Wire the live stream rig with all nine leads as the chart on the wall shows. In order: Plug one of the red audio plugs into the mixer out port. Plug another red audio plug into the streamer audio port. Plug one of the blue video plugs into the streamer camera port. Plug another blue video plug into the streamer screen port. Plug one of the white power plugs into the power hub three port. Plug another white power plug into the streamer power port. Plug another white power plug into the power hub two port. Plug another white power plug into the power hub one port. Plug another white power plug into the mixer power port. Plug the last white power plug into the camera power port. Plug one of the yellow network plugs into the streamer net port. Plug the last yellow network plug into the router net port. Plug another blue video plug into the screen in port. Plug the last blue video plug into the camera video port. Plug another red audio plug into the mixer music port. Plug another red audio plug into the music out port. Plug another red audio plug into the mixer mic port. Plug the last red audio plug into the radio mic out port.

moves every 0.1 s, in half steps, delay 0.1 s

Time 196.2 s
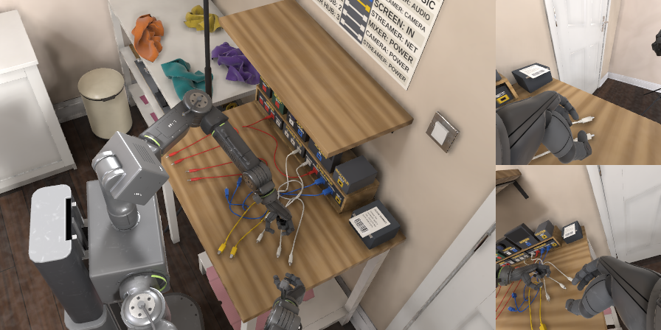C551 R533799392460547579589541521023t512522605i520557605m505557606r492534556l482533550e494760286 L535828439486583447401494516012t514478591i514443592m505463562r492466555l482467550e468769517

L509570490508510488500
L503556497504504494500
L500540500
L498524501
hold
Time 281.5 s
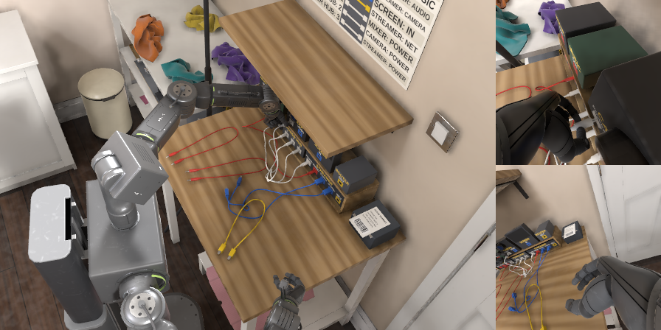C551 R533799392460547579589540521023t512522605i520557605m505557606r492534556l482533550e494761286 L545820552564574479543443430002t515472590i516453591m506462553r491464547l482464543e454763524

Lt502488495i501511494
Lt503487494i502512493
Lt502486493i500513491
Lt503484492i501515490
L502498499t505477485i505520483
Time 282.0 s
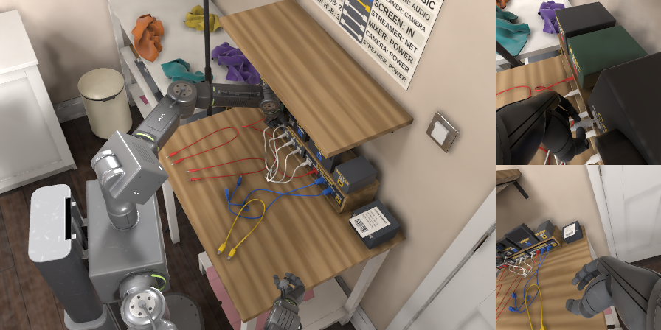C551 R533799392460547579589540521023t512522605i520557605m505557606r492534556l482533550e494761286 L545820552564574479543443430001t514472590i516453592m506462553r491464547l482464543e455763524

Lt505476483i505522482
L505498502t505475482i506522481
L508498503
L512498503t505475483
L515498504
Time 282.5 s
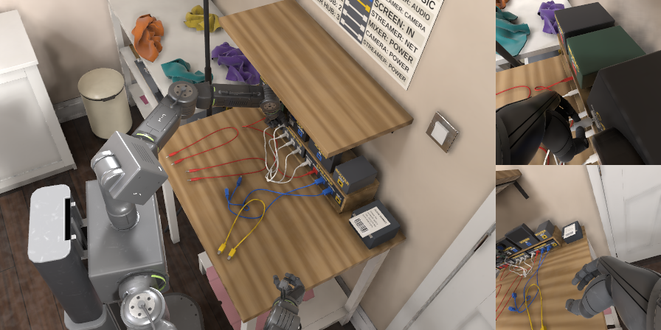C551 R533799392460547579589540521023t512522605i520557605m505557606r492534556l482533550e494761286 L545820552564574479544443430001t514471590i515453592m506462553r491464547l482464543e456763524

L516498506
L517498508
hold
hold
hold
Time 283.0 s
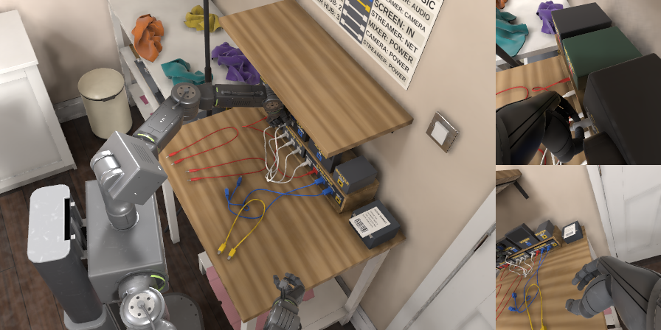C551 R533799392460547579589540521023t512522605i520557605m505557606r492534556l482533550e494761286 L547820553564574479544443431000t513471590i515453592m506462553r491464547l482464543e458763523

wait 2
L504498500
L501498497t505480487i505521485
L498498496t504484491i504517489m500500499
L496498495t503487493i503514492
L495498493t502489495i502512494
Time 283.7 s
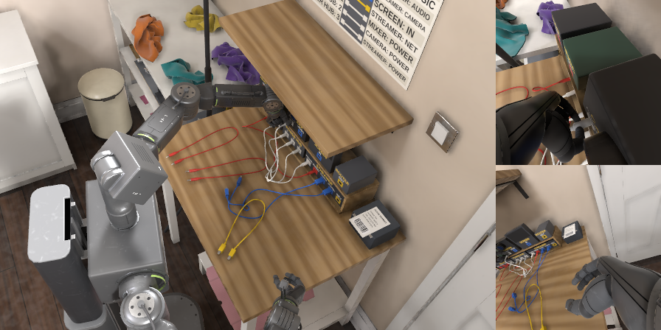C551 R533799392460547579589541521023t512522605i520557605m505557606r492534556l482533550e494761286 L547820553564574479544443431001t513471590i515453592m506462552r491464547l482464543e457763523

L495498493t502491496i502510495
L496498495t501492496i501509495
Lt501493496
Lt500493497i501508496m500500501
hold
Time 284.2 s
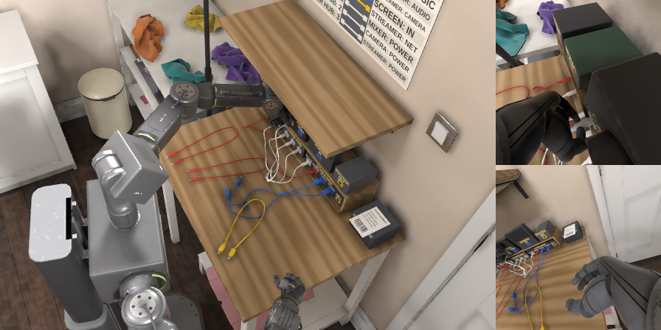C551 R533799392460547579589541521023t512522605i520557605m505557606r492534556l482533550e493761286 L546820553564574479544443430002t515472590i515453592m506462552r491464547l482464543e456763524

Lt500494497i501507496
hold
Lt500495498i501505497
Lt500498499i500502499
Lt500501500i500499500
Li500499500
Lt500502500i500498500
Lt500503500i500498500
Lt500506500i499493499m500500501r500501501l500501501
Lt500503500m500501505r500501504l500500502
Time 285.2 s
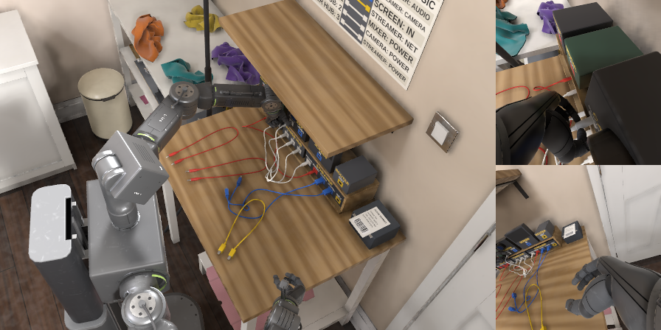C551 R533799392460547579589541521023t512522605i520557605m505557606r492534556l482533550e493761286 L546820552564574479543443430008t515476591i515449592m506462553r491464547l481465543e456763524

Lt500501500m500500505r500501503l500501503
Lt500499500i500499500m500500505r500501505l501502505
Lt500499500m500500505r500501504
L494494501r500501504l500500502
L487488501r500500502l500500501
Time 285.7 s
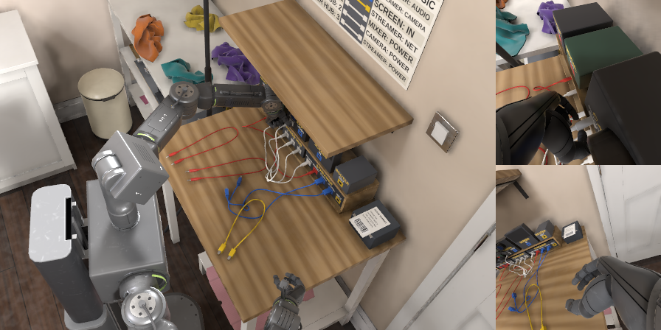C551 R533799392460547579589541521023t512522605i520557605m505557606r492534556l482533550e493761286 L546820553564574479544443430011t515477591i515445591m506463561r492466554l482467549e456763524

L473474499l500500501
L457462497r500500501
Re504500500 L436454488m500500501e433478522
L421454480e418478522
L410462467
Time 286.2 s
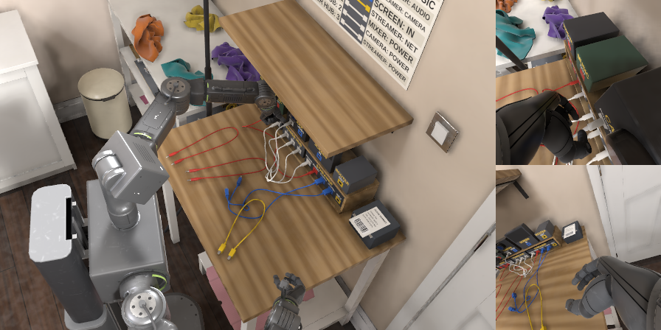C551 R533799392460547579589541521023t512522605i520557605m505557606r492534556l482533550e493761286 L538813552564574480544443430010t515477591i515445591m506463562r492466555l482467549e446760527

L406474460
L420486461
L439492470
L463496479
L480498489
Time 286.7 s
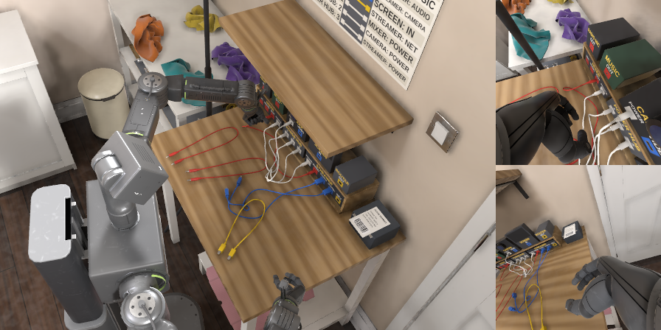C551 R533799392460547579589540521023t512522605i520557605m505557606r492534556l482533550e493761286 L524810545564574480543443430010t515477591i515445591m506463563r492466555l482467550e431760530

hold
hold
hold
hold
L498498486501506497500
L496496471503514497500
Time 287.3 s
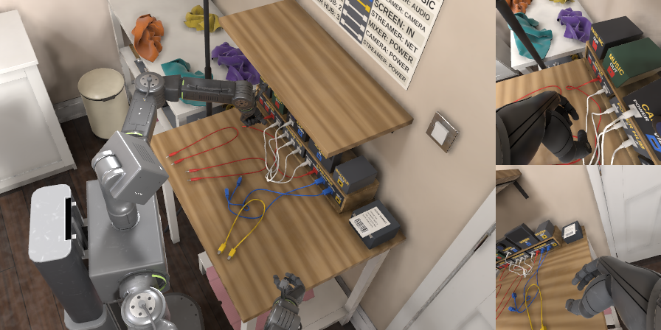C551 R533799392460547579589541521023t512522605i520557605m505557606r492534556l482533550e493761286 L523810544564574479543443430010t515477591i515445591m506463563r492466555l482467550e430760530

L495492443505530491500
L495488417508542488500
L495486393509556485500
L496484380510562483500
L494484372508568479500
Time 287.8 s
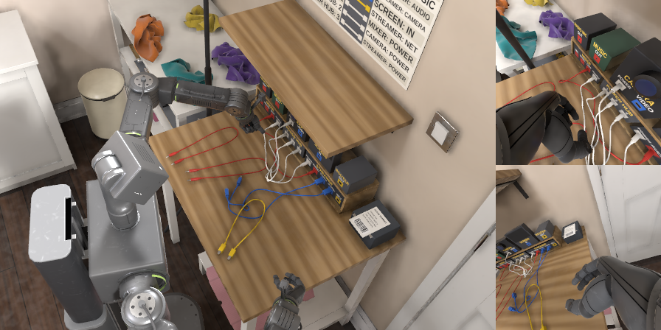C551 R533799392460547579589540521023t512522605i520557605m505557606r492534556l482533550e493761286 L522808529562571465518445419010t515477591i515445591m506463563r492466555l482467550e424760530

L495484367508570477500
L494484365505570476500
L493484363503570477500
L494482361500572476500
L494482356498574475500
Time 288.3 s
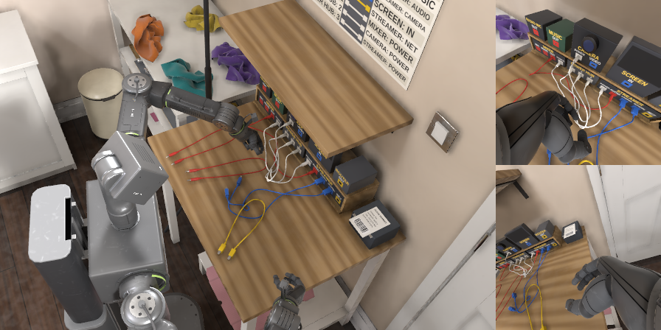C551 R533799392460547579589541521023t512522605i520557605m505557606r492534556l482533550e494761286 L521805502550564442471449419010t515477591i515445591m506463563r492466555l482467550e420761529

L495482354493576475500
L495482352491576475500
L494482350490576476500e541498504
Re504496500 L495482352488576477500e555496500
L494484356486572478500e567496499
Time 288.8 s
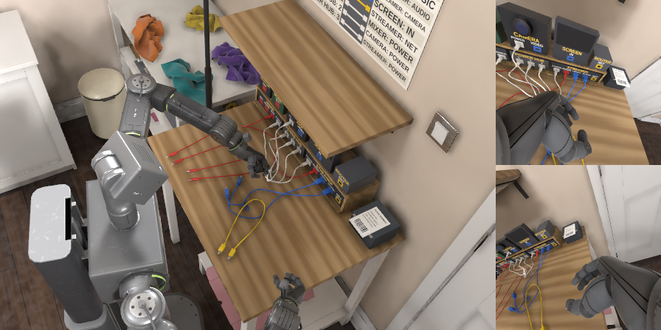C551 R533799392460547579589541521023t512522605i520557605m505557606r492534556l482533550e494761286 L520802473524555420429454447010t515477591i515445591m506463563r492466555l482467550e425761530

L497484368485566480500e573500497
L498486394487554484500e566500497
L499488422491540489500
L497494453493524494500
hold
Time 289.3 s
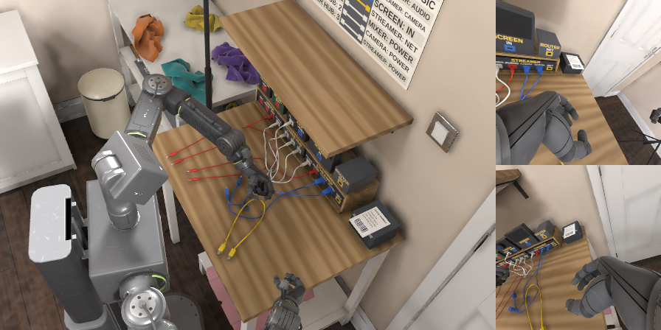C551 R533799392460547579589540521023t512522605i520557605m505557606r492534556l482533550e494761286 L519799453500548412411459478010t515477591i515445591m506463563r492466555l482467550e436761529

hold
hold
hold
hold
B500501503
B500502513
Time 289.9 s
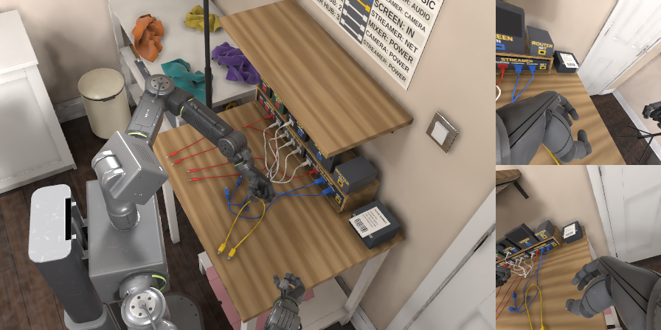C551 R533799392460547579589540521023t512522605i520557605m505557606r492534556l482533550e494761287 L519799452498547412411459480010t515477591i515445591m506463563r492466555l482467550e437761529

L498498501 B500504528
B501507542
B501509554
B501511564
B501512571
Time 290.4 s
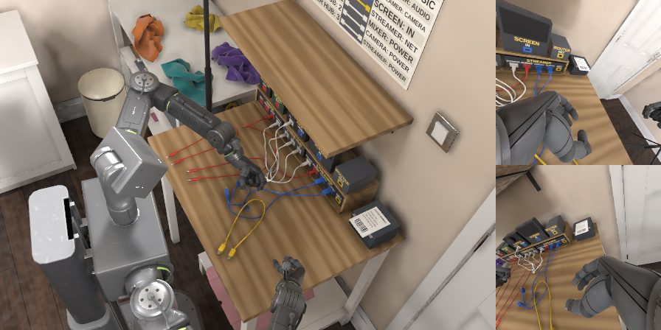C551 R532799411449547572585541534023t512522605i520557605m505557606r492534556l482533550e510761304 L510799468511547412415459468010t515477591i515445591m506463563r492466555l482467550e414761534

B501513574
B500512574
B500512572
B501511566
B501510557
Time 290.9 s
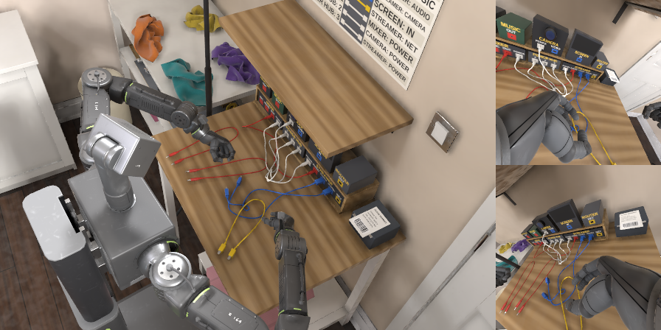C551 R523799446432547556573541555023t512522605i520557605m505557606r492534556l482533550e530761337 L486799496534547418426459446010t515477591i515445591m506463563r492466555l482467550e377761533

B500508546
B500505533
B500503518
hold
hold
